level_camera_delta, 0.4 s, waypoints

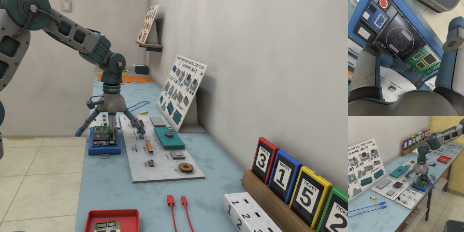R -191 369 826, 2 100 1, -27 0 96, 6, tips 0 -12 128, 114 0 146, 0 12 128, -114 0 146. Camera 389, 3 31 95, 99 -11 0

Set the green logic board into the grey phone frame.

R502501499500500500497t500501499i500500500m500498498r500500499
